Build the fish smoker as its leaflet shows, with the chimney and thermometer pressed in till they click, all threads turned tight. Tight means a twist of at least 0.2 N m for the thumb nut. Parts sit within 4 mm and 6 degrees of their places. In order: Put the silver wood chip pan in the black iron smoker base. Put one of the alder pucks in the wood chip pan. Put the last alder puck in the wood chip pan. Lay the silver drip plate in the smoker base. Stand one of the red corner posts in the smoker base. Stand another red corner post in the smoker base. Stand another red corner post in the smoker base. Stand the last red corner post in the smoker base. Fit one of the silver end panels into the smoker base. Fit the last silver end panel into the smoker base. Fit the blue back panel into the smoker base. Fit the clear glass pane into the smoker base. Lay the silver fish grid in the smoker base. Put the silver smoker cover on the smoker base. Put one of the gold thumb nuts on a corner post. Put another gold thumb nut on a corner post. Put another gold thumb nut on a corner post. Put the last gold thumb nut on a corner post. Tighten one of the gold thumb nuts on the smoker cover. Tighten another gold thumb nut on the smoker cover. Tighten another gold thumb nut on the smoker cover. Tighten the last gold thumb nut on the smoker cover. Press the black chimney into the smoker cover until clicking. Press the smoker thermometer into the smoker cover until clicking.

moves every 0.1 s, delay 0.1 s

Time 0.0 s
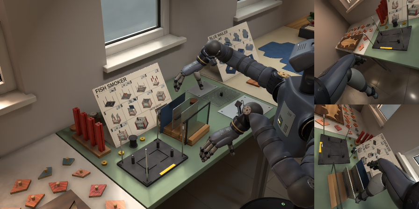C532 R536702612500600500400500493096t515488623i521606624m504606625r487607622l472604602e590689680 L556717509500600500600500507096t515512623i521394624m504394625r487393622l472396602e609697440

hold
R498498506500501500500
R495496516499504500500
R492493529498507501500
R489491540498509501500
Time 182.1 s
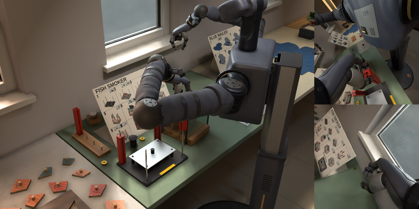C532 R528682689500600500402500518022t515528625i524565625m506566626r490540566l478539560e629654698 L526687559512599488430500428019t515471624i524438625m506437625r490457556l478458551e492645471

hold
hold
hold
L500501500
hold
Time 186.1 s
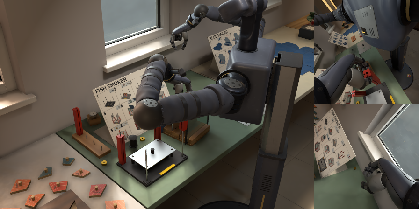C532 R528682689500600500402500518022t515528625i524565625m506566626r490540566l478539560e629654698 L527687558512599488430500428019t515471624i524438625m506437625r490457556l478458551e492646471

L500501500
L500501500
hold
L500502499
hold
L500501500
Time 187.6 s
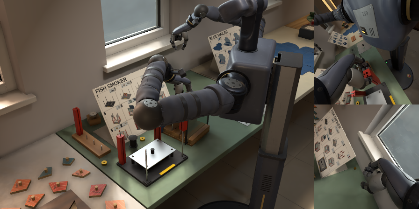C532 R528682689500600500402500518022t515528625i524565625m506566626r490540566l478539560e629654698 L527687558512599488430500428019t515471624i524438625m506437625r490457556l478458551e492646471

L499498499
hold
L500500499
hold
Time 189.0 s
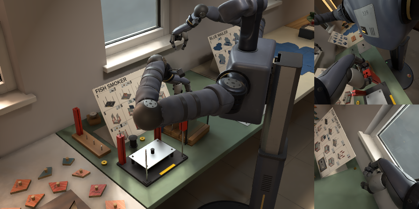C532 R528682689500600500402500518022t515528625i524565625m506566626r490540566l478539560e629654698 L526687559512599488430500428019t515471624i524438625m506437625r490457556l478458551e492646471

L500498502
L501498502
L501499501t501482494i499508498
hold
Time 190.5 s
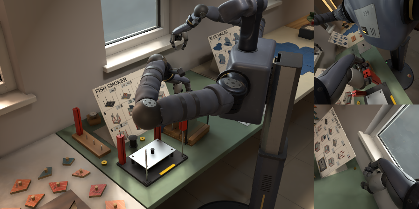C532 R528682689500600500402500518022t515528625i524565625m506566626r490540566l478539560e629654698 L526687559512599488430500428019t514471624i524437625m506437625r490457556l478458551e491646472

L501500500
L500501500
L500501500
L500501500
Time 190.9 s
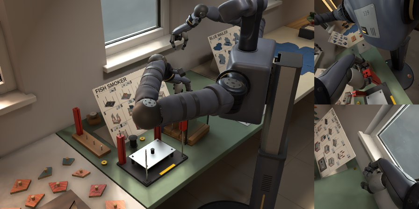C532 R528682689500600500402500518022t515528625i524565625m506566626r490540566l478539560e629654698 L526687560512599488430500428019t514471624i524437625m506437625r490457556l478458551e491646472

L501501499t503483495m500508497
L500501499
hold
L501499499
hold
L500499500
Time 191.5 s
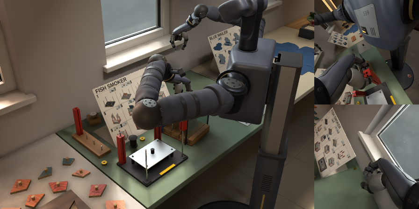C532 R528682689500600500402500518022t515528625i524565625m506566626r490540566l478539560e629654698 L526687559512599488430500428019t515471624i524437625m506437625r490457556l478458551e491646472

L501497499
L501498499
hold
L500501500
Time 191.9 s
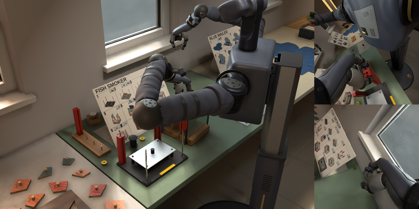C532 R528682689500600500402500518022t515528625i524565625m506566626r490540566l478539560e629654698 L527687559512599488430500428019t515471624i524437625m506437625r490457556l478458551e492646472

L500501500
L501501500
L501501499
hold
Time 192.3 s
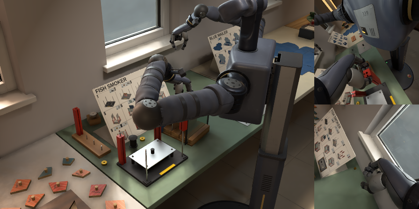C532 R528682689500600500402500518022t515528625i524565625m506566626r490540566l478539560e629654698 L527687559512599488430500428019t515471624i524437625m506437625r490457556l478458551e492646472

L500501500
hold
hold
hold
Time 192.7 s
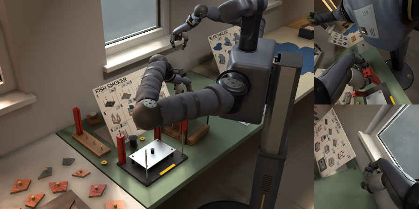C532 R528682689500600500402500518022t515528625i524565625m506566626r490540566l478539560e629654698 L527688559512599488430500428019t515471624i524437625m506437625r490457556l478458551e492646472

L500501500
hold
L499500499
L500499499
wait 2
L500501500
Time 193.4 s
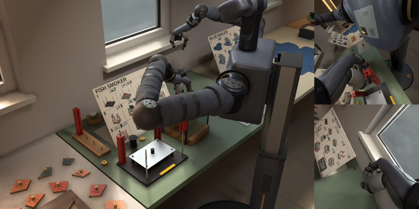C532 R528682689500600500402500518022t515528625i524565625m506566626r490540566l478539560e629654698 L527687559512599488430500428019t515471624i524437625m506437625r490457556l478458551e492646471

hold
L500501499
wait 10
L500500500
hold
L500501500
hold
L499500499
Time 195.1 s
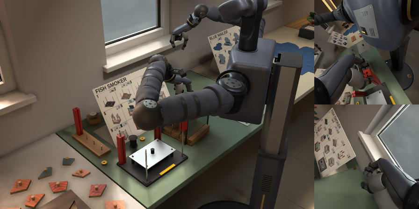C532 R528682689500600500402500518022t515528625i524565625m506566626r490540566l478539560e629654698 L527688559512599488430500428019t515471624i524437625m506437625r490457556l478458551e492647471

L499499498
L499499498
L499498499
hold
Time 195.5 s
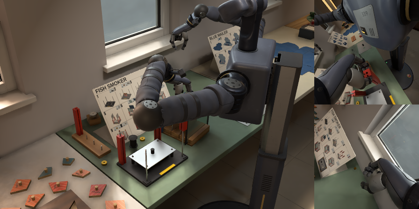C532 R528682689500600500402500518022t515528625i524565625m506566626r490540566l478539560e629654698 L526687558512599488430500428019t515471624i524437625m506437625r490457556l478458551e492647471

hold
L500500499
hold
L500501499
L500501500
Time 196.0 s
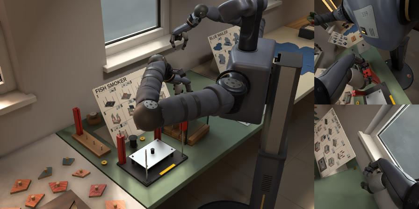C532 R528682689500600500402500518022t515528625i524565625m506566626r490540566l478539560e629654698 L526687558512599488430500428019t515471624i524437625m506437625r490457556l478458551e492647470

L500501500
L500502500
hold
L500500500
L499499500
L498499499
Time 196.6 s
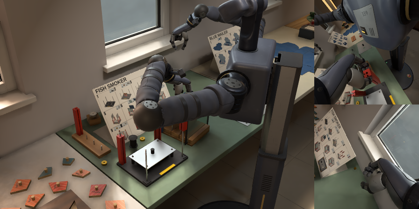C532 R528682689500600500402500518022t515528625i524565625m506566626r490540566l478539560e629654698 L526687558512599488430500428019t515471624i524437625m506437625r490457556l478458551e492647471

L499500499
L500501499
hold
L500501500
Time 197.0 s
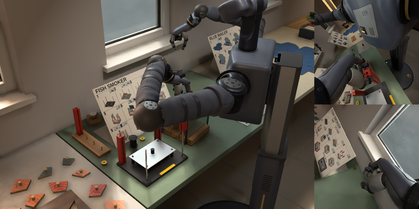C532 R528682689500600500402500518022t515528625i524565625m506566626r490540566l478539560e629654698 L526688558513599488430500428019t515471624i524437625m506437625r490457556l478458551e492647470

L500501500
L501501500
L501501499
L500501499i498510497
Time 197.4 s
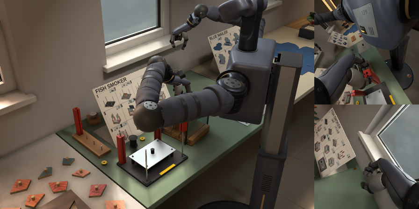C532 R528682689500600500402500518022t515528625i524565625m506566626r490540566l478539560e629654698 L526688558513599488430500428019t515471624i524437625m506437625r490457556l478458551e492647470

hold
L500501500501500500500
L500501500
L500501499501500499500
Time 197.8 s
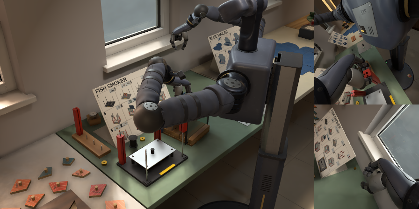C532 R528682689500600500402500518022t515528625i524565625m506566626r490540566l478539560e629654698 L526689558513599489430501428019t515471624i523437625m506437625r490457556l478458551e492648470

hold
L500501500
L500501500
L500501500
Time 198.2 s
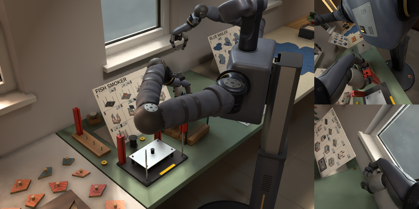C532 R528682689500600500402500518022t515528625i524565625m506566626r490540566l478539560e629654698 L526690558514599490430502428019t515471624i523437625m506437625r490457556l478458551e493649469

L500501500
L501501499
L501501499
L500501500501500499500
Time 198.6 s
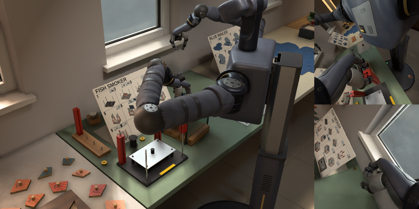C532 R528682689500600500402500518022t515528625i524565625m506566626r490540566l478539560e629654698 L526690558514599490430502428019t515471624i523437625m506437625r490457556l478458551e493649469

L500501500
hold
L501501499
hold
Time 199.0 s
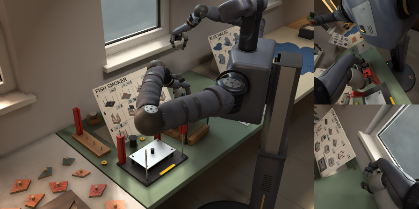C532 R528682689500600500402500518022t515528625i524565625m506566626r490540566l478539560e629654698 L526691558514599491430504428019t515471624i523437625m506437625r490457556l478458551e493650469

L500501500
L500501500
hold
L500501500
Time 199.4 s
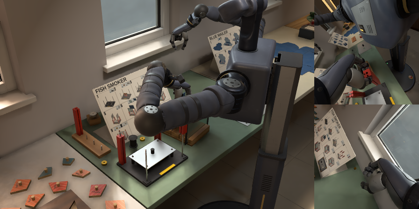C532 R528682689500600500402500518022t515528625i524565625m506566626r490540566l478539560e629654698 L527692558514599491430504428019t515471624i523437625m506437625r490457556l478458551e493650469

L500501500
L501501500
L501501499
hold
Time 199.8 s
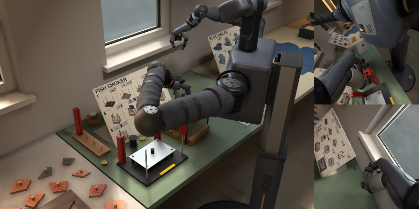C532 R528682689500600500402500518022t515528625i524565625m506566626r490540566l478539560e629654698 L527692558514599491430504428019t515471624i523437625m506437625r490457556l478458551e493650469

L500501500
L500501500
L501501499
L501501499
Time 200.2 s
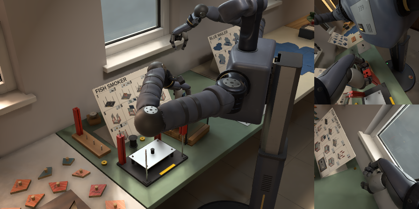C532 R528682689500600500402500518022t515528625i524565625m506566626r490540566l478539560e629654698 L527693558514599491430504428019t515471624i523437625m506437625r490457556l478458551e493651469

hold
L501502499
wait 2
L501501500
hold
